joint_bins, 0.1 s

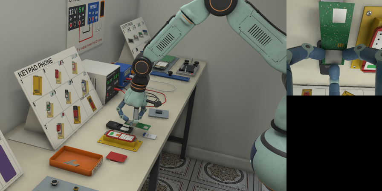R joints -11 41 96 -7 29 -52, 538 105 47, 13 -1 -99, 35 94 4, 26, tips 0 -24 133, 19 12 133, -14 8 131. Torso joints 284. Base. Camera 17 1185 654, 37 -85 -38, -90 -44 9

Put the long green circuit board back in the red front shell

120 133 118 122 133 140 21 128 128 128 128 128 128 128 128 128 128 128 128 128
